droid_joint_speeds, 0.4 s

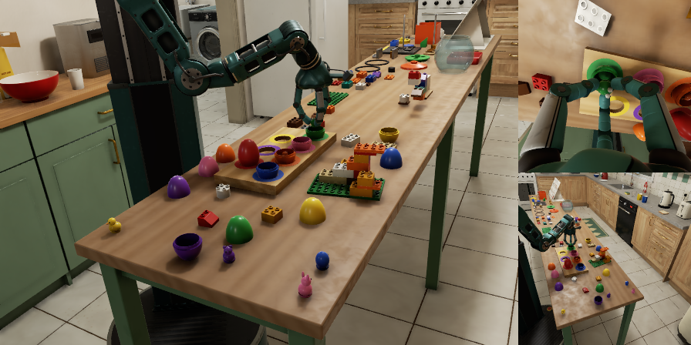R joints -92 19 94 23 -80 146, 19 452 77, 0 0 -100, 63 -77 0, 20, tips 0 -18 152, 17 10 152, -15 9 153. Torso joints 766. Base. Camera 1240 278 487, -91 1 -41, 4 100 -8

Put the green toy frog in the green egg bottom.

[0.00, -0.02, -0.08, 0.01, 0.09, -0.04, 0.96, 0.000, 0.000, 0.000, 0.000, 0.000, 0.000, 0.000, 0.000, 0.000, 0.000, 0.000, 0.000, 0.000]
